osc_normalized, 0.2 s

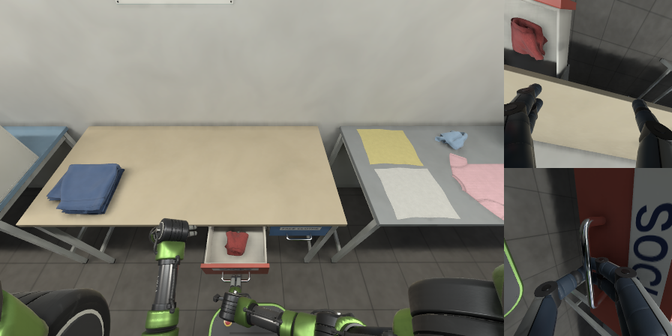R 289 69 661, 74 1 -67, 67 0 74, 0, tips 0 -2 143, 12 1 145, -12 1 145. L 415 307 881, 38 0 -93, -16 98 -7, 126, tips 0 75 145, 12 -74 146, -12 -74 146. Base. Head 0 52. Camera 107 1 1697, 62 0 -78, 0 -100 0

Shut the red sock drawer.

[0.030, 0.000, 0.000, -0.005, -0.008, 0.001, 0.99, 0.000, 0.000, 0.000, 0.000, 0.000, 0.000, 0.000, 0.000, 0.000, 0.000, 0.000, 0.000, 0.000, 0.000, 0.000, -1.00, 0.000, 0.000, 0.000, 0.000, 0.000, 0.000, 0.000, 0.000, 0.000, 0.000, 0.000, 0.000, 0.000, 0.000]
